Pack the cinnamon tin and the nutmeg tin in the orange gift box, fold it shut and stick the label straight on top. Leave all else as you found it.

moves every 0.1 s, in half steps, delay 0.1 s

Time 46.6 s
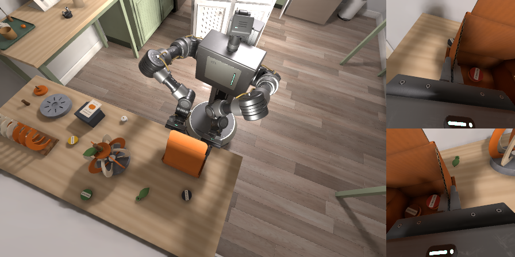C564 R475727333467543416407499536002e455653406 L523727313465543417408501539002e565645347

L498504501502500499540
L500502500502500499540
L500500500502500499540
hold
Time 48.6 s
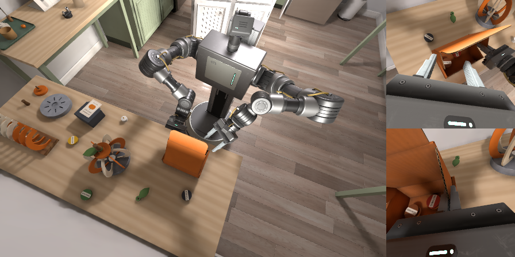C564 R475727333467543416407499536002e455653407 L525692322439572468456501590063e628634341

L435448465517564493500
L428474464512566493500
L425504463508566488500
L426530465503564486500
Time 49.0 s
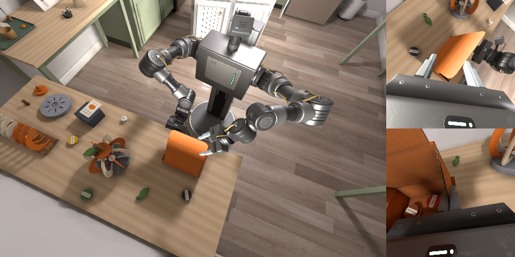C564 R475727333467543416407499536002e455653407 L512683315437577504497493600063e618636339

L437544475500556485500
L451548487498548486500
L471540499497534488500
L489528509498520494500
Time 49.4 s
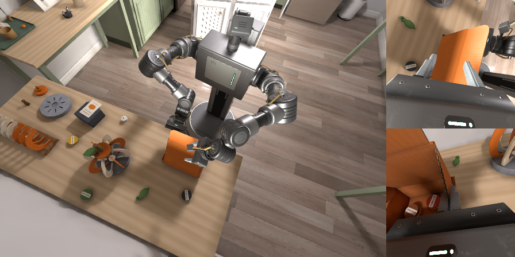C564 R475727333467543416407499536002e455653407 L501691311451583525533491594063e589637341

L500516511
L504506505
L503502501500500500500
hold
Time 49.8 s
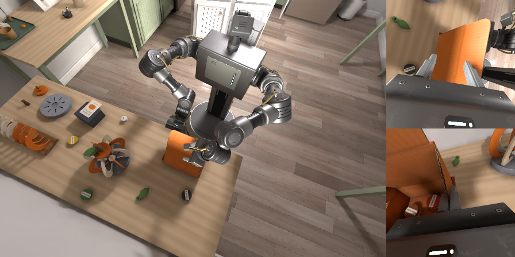C564 R475727333467543416407499536002e455653407 L500694312453584527538491592063e585639341

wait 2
L499500498
L501502502
L505506511
L507508517502500499500
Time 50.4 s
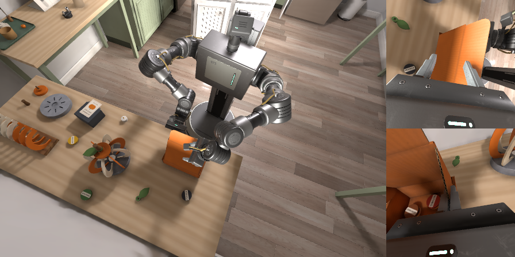C564 R475727333467543416407499536002e455653407 L500694313454584527538491592063e585639341

L506508515
L505510511506500498500
L506512513507500497500
L508520518511500495500
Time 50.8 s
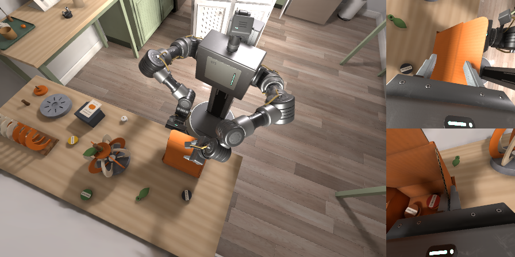C564 R475727333467543416407499536002e455653406 L501695315454584528538490592063e588639340

L510528524515500494500
R498504501504500498500 L510540524520500491500
L510552522524500490500
R497502499 L507556517524502490500
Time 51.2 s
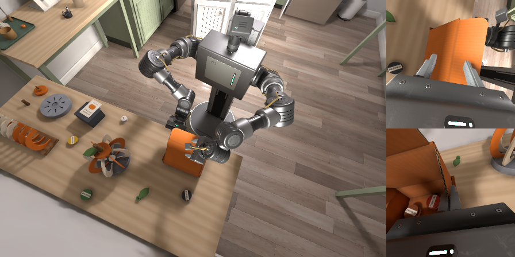C564 R476727333468542415406499535002e455653406 L503699319457583536537480591063e588641339

L506550508518502490500
L503538501505502496495
L502526499490500502500
L501518497479500507490
